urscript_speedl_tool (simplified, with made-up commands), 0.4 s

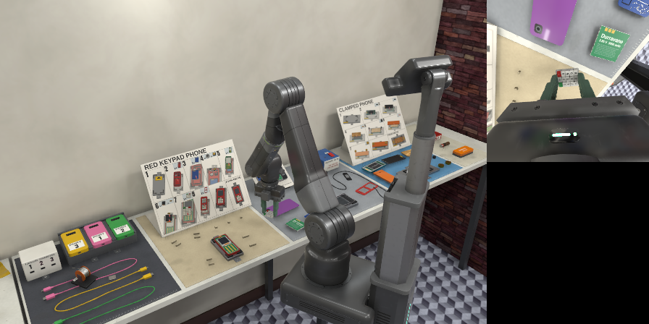R 76 1035 1516, 0 100 0, 88 0 -48, 39. Base. Camera 1931, -1 47 88, 100 3 0

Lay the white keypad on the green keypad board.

speedl(in_tool([-0.239, -0.059, 0.002, 0.01, 0.00, 0.57]), a=5)
rq_move(177)
set_base([0.000, 0.000, 0.000])
